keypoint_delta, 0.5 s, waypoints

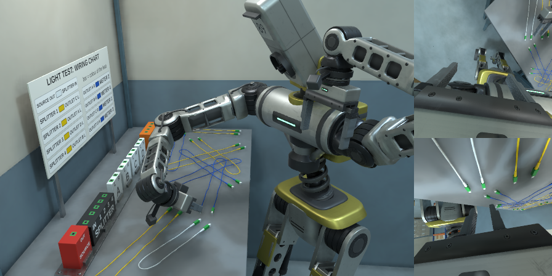R -59 646 994, 51 65 56, -75 2 67, 30. L 258 339 809, -10 100 0, -50 -5 86, 110. Base. Camera 726, -1 39 92, 100 3 0

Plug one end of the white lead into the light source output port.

R496512494500498505499497504 L500500501 B500500500
